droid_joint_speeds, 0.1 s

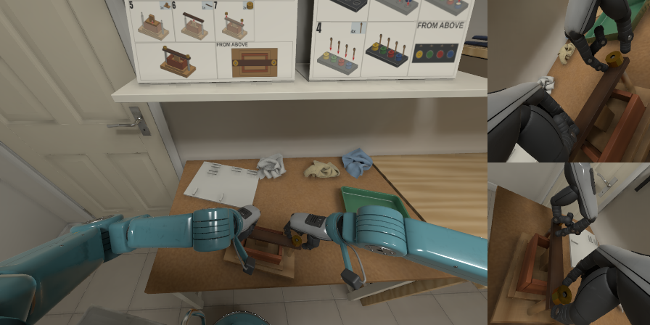R joints 65 53 -83 133 48 -54 26, 356 -100 147, 0 0 -100, 53 85 0, 19, tips 13 22 125, 17 69 126, 6 44 69. L joints 43 29 -69 134 15 -93 57, 356 40 141, 1 -1 -100, -92 40 -1, 0, tips 21 -44 80, 17 -48 124, 6 -44 75. Torso joints 325. Base. Head 11 43. Camera 142 15 626, 72 13 -68, 18 -98 0

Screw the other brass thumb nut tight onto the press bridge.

[0.00, 0.00, 0.00, 0.01, -0.01, 0.00, 0.01, 0.90, -0.030, 0.034, 0.001, 0.043, -0.035, 0.001, 0.000, 0.000, 0.000, 0.00, 0.00, 0.00, 0.01, 0.00, 0.00, 0.00, 1.00, 0.000, 0.000, 0.000, 0.000, 0.000, 0.000, 0.000, 0.000, 0.000, 0.000, 0.000, 0.000, 0.00, 0.00, 0.00]
